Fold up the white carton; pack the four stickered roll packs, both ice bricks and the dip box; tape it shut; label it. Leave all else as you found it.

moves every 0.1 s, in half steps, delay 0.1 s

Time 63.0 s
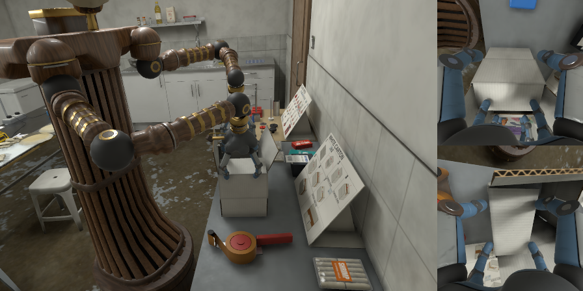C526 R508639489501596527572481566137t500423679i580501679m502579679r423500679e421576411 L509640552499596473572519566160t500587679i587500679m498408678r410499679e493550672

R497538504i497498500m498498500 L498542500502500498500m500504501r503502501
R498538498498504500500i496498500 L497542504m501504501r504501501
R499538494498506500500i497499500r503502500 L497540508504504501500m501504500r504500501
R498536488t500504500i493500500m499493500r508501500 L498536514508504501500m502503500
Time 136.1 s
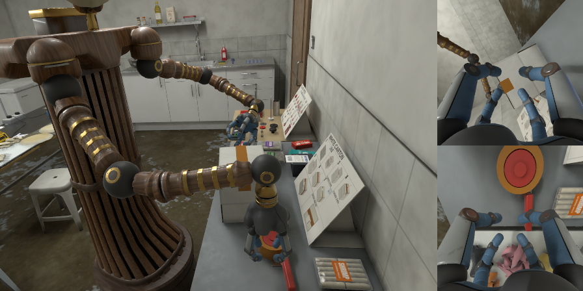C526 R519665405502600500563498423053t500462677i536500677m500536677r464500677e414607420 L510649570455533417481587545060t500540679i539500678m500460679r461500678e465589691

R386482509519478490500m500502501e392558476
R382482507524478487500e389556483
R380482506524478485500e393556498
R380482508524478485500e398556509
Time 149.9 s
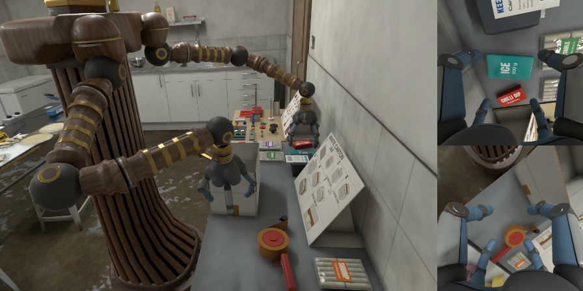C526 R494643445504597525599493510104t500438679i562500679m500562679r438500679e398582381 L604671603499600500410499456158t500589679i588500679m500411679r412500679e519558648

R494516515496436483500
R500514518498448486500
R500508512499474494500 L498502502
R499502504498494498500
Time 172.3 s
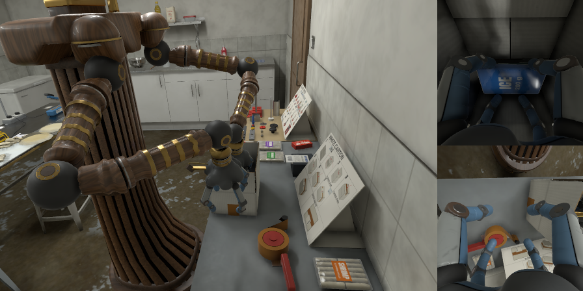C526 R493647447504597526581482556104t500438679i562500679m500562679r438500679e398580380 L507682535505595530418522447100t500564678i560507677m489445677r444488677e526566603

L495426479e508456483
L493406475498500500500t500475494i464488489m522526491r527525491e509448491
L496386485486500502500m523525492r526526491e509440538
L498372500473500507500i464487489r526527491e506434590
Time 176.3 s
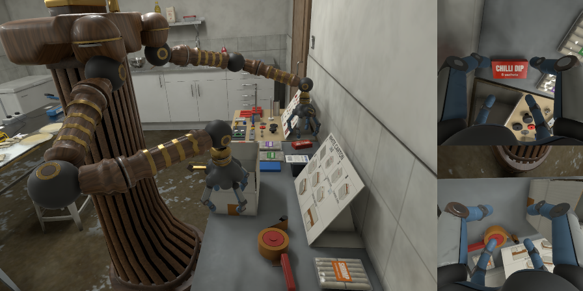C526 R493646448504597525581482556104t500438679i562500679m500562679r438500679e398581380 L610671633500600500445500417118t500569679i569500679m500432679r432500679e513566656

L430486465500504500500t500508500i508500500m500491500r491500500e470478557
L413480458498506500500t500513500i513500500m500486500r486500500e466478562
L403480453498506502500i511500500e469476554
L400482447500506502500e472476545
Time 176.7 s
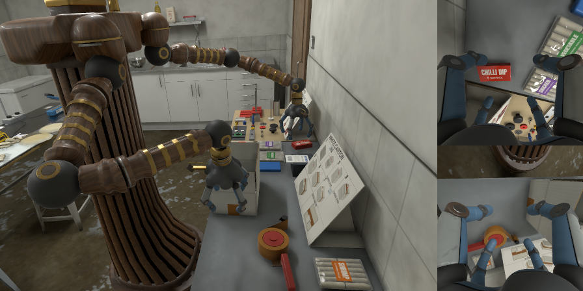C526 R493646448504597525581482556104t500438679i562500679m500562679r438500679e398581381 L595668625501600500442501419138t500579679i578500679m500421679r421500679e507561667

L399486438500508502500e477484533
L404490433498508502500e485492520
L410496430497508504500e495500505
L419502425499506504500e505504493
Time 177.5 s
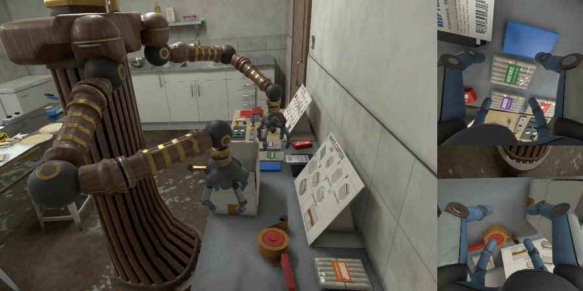C526 R493646448504597525581482556104t500438679i562500679m500562679r438500679e398581381 L558668593501600500434500425145t500582679i582500679m500418679r418500679e503557674

L437518415500506502500e526526457
L451514431500504500500e523518461
L474506466
hold
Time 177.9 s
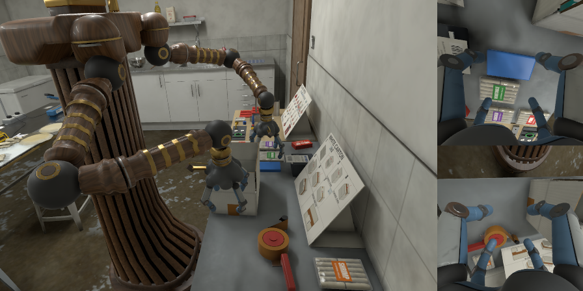C526 R493646447504597525581482556104t500438679i562500679m500562679r438500679e398581381 L546672576500600501431501428145t500582679i582500679m500418679r418500679e508562666

hold
hold
hold
hold
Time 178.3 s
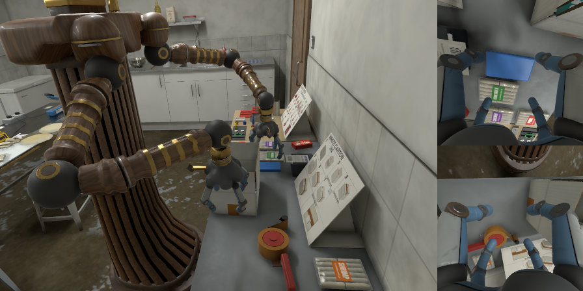C526 R493646448504597525581482556104t500438679i562500679m500562679r438500679e398581381 L546672577500600500431500428145t500582679i582500679m500418679r418500679e508562666

L498498502
hold
L499498504
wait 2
L499534492500512500500t500499500i499500500m500502500r501500500
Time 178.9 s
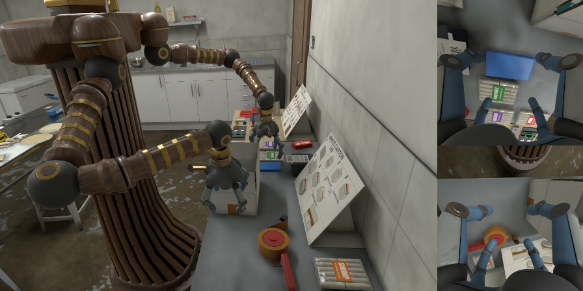C526 R493646448504597525581482556104t500438679i562500679m500562679r438500679e398581381 L546672577500600500431500428145t500582679i582500679m500418679r418500679e508562666

L500568486500522500500e510536469
L498574486500520500500t500499500e508538471
L499562490498514500500e505534474
L496554497
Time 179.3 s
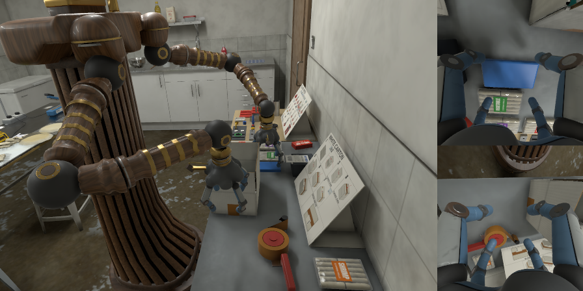C526 R493647447504597525581482556104t500438679i562500679m500562679r438500679e398581381 L546683574500600500423500437143t500581679i582500679m500419679r418500679e509568661

L498542502t500498500i497500500m500503500r503500500
L498524502500500498500t500492500i491500500m500501500r501500500
Lt500489500i488500500
L498502502t500491500i487500500
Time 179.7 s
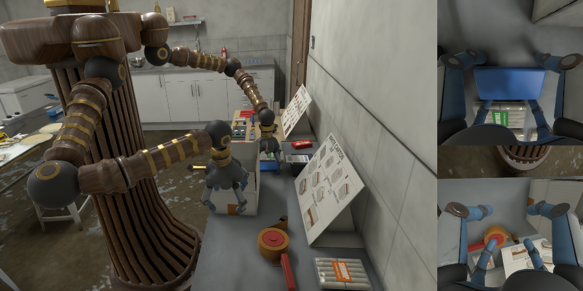C526 R493646448504597525581482556104t500438679i562500679m500562679r438500679e398581381 L546692574500600500421500439138t500578679i579500678m500421678r420500679e509574659

Lt500493500i488500500
Lt500491500i488500500
Lt500498500i496500501m500506501r506500501
Lt500491498i484500498m500521499r522500499
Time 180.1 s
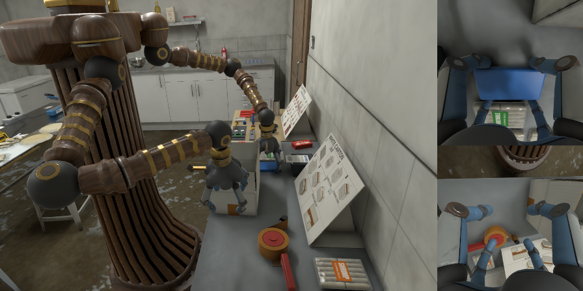C526 R493647447504597525581482556104t500438679i562500679m500562679r438500679e398581381 L546692574500600500421500439127t500566679i567500678m500420678r419500678e509574659

Lt500479495i468500492m500539494r540500494
Lt500470491i455499485m501548489r549501489
Li458496486m504542490r544504490
Lt500472492i462491487m508538491r543509490
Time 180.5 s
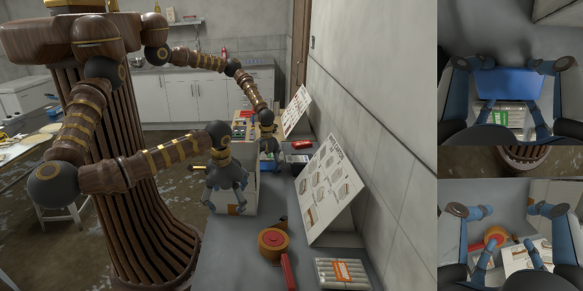C526 R493646448504597525581482556104t500438679i562500679m500562679r438500679e398581381 L546692574500600500421500439111t500562678i559506677m495432678r428495678e509574658

Li468486489m511537491r540515490
L498494502t500474493i472482491m513536491r535521492
L498484502t500475493i473481491m514535492r534523492
L500466502i473480491m515534492r533525492
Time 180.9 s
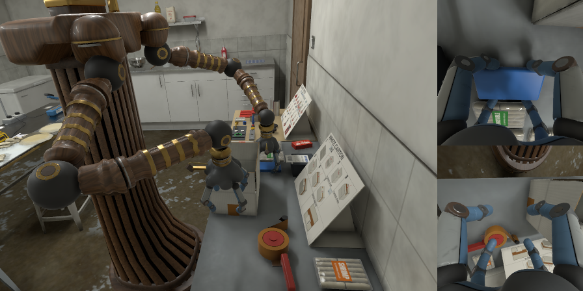C526 R493647447504597525581482556104t500438679i562500679m500562679r438500679e398581381 L546692574500600501421501439108t500561677i554510676m493433678r433490678e509574658

L500446502t500476493i474478491m516534492r532526492e505468511
L498414502t500476494i473477491r532528492e508448513
L498384500i473476490m517534492r532530491e508430519
L498370502500502500500i472475490m518534492r533532491e506426519
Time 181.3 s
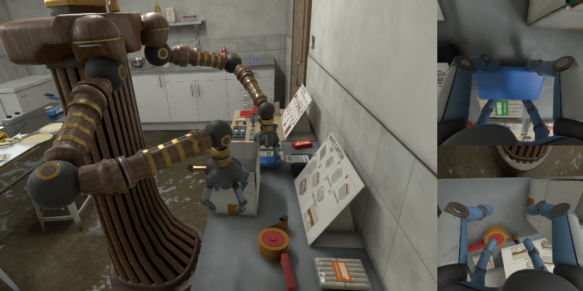C526 R493646448504597525581482556104t500438679i562500679m500562679r438500679e398581381 L546680574500600500421500439109t500561677i554510676m493433678r433491678e509566662

L500368502i472474490m520534492e504426515
L500366502500502502500i472472489e502424512
L496368497500502502500m521534492e501426510
L480384481500502502500t500477494i471471489m522534491e507436495
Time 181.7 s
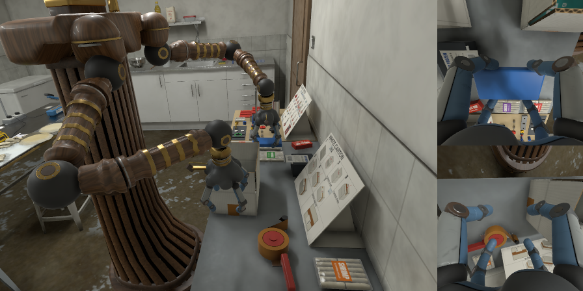C526 R493646448504597525581482556104t500438679i562500679m500562679r438500679e398581381 L546651574501600500420501440109t500561678i554509676m493433678r432491678e510549667

L463406461500502502500i471470489m523535491r532531491e514450482
L442448438e523478461
L428484422502502500500i472470488m524535490e536502442
L418502415e541514431
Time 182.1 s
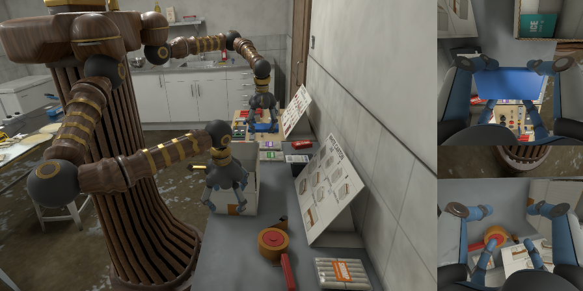C526 R493646448504597525581482556104t500438679i562500679m500562679r438500679e398580381 L539632565500600499419500441109t500561678i554509677m493433678r432491678e512538664

L419502413500502500500m526535490r531531491e540510425
L418502415e537512420
L418500417498502502500t499477494i472470489m527535490r530531492e533516416
L418502417498504502500e530518407
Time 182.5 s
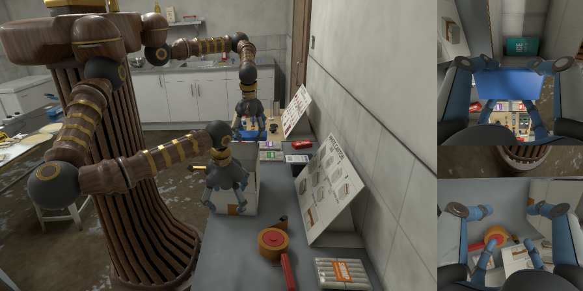C526 R493646447504597525581482556104t500438679i562500679m500562679r438500679e398581380 L521633545501600501419501442109t500561678i554509677m493433678r432491678e521540647

L424502421t499477494m528535489e526518407
L452500453
L483498488
hold
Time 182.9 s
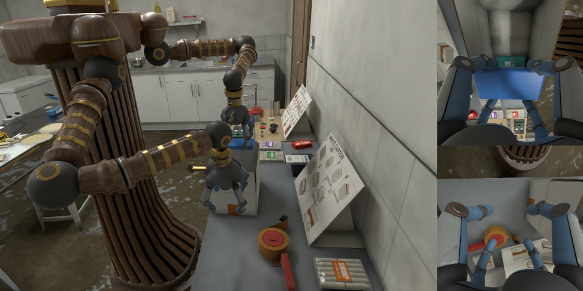C526 R493647447504597526581482556104t500438679i562500679m500562679r438500679e398581381 L506634529500600500418501443109t500561678i554509677m493433678r433491678e526543629

hold
hold
hold
L497528506500496500500
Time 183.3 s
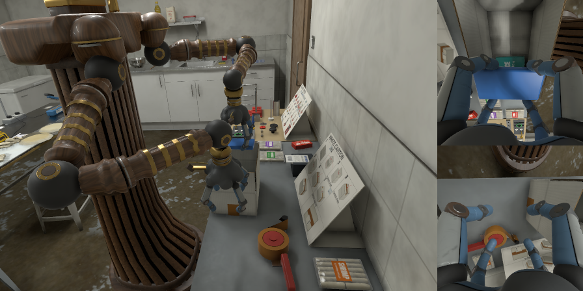C526 R493646448504597525581482556104t500438679i562500679m500562679r438500679e398581381 L506634530500600500418500443109t500561678i554509677m493433678r433491678e526543630

L497560510500494500500
L497580508500496500500e497550494
L497588506e497548492
L497592504e495552489
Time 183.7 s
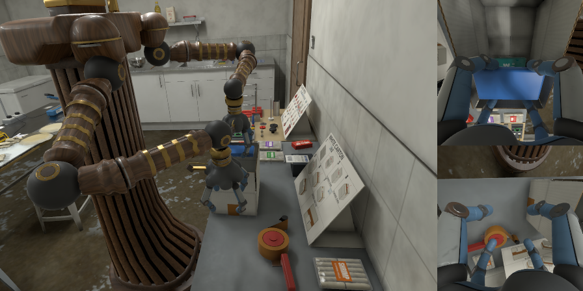C526 R493646447504597525581482556104t500438679i562500679m500562679r438500679e398581381 L506645530500600500419500441109t500561678i554509677m494433678r433491678e526551630

L498592502e493556489
L498592502e491558489
L498592502e489558489
L498580502e489550491
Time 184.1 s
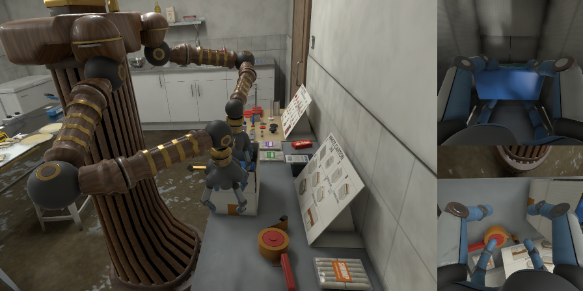C526 R493647447504597525581482556104t500438679i562500679m500562679r438500679e398581381 L506667531499600501419500441109t500561678i554509677m494433678r433491678e524563627

L497566504e491538491
L497550504
L500536502t499483497i477478493m519528494r525522495
L498518502t500494499i492496498m504509499r508504499
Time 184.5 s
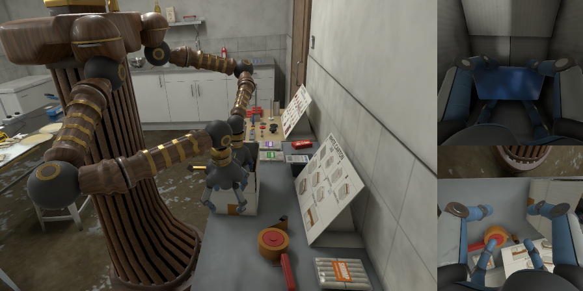C526 R493647447504597525581482556104t500438679i562500679m500562679r438500679e398581381 L506683531500600500419500441109t500561678i554509677m494433678r433491678e522572625

Lt500501500i501500500m500499500r499500500
hold
Lt500502499i502498500m501498500r498502500
Li502498500m501498500r498502500
